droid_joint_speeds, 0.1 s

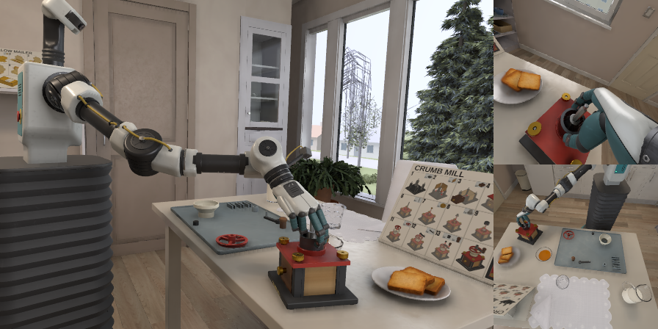R joints 31 54 47 14 -64 82, 402 -800 883, 29 -6 -96, -21 -98 0, 48, tips 15 14 124, 24 77 125, 6 77 125, -10 43 56, -22 42 51. Torso joints 327. Base. Camera -199 -1315 1143, 61 78 -12, 79 -61 3

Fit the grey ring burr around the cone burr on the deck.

[-0.01, 0.00, 0.01, 0.00, 0.00, 0.01, 0.65, 0.000, 0.000, 0.000, 0.000, 0.000, 0.000, 0.000, 0.000, 0.000, 0.000, 0.000, 0.000, 0.000, 0.000, 0.000, 0.000, 0.000, 0.000, 0.00]
